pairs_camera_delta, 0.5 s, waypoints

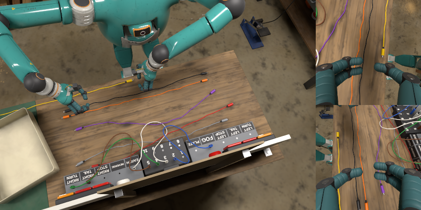R -303 -10 1041, 57 30 77, 17 87 -47, 22, tips 0 -20 129, 12 19 131, -12 19 130. L -82 -105 1112, -40 37 84, -34 -91 24, 22, tips 0 20 130, 12 -19 131, -12 -19 130. Base. Camera 1110, 1 -35 -94

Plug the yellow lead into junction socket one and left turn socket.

R: position x=-115 y=-53 z=+37 rotation rx=-0.2 ry=-34.2 rz=+7.7 grip=-1 thumb thumb_x=+0 thumb_y=+0 thumb_z=+0 index index_x=+0 index_y=+0 index_z=+0 middle middle_x=+0 middle_y=+0 middle_z=+0 | L: position x=-71 y=-22 z=+75 rotation rx=+2.3 ry=+22.1 rz=-4.8 thumb thumb_x=+0 thumb_y=+0 thumb_z=+0 index index_x=+0 index_y=-1 index_z=+0 middle middle_x=+0 middle_y=+0 middle_z=+0 | base forward=+0 left=+0 turn_left=+0.0
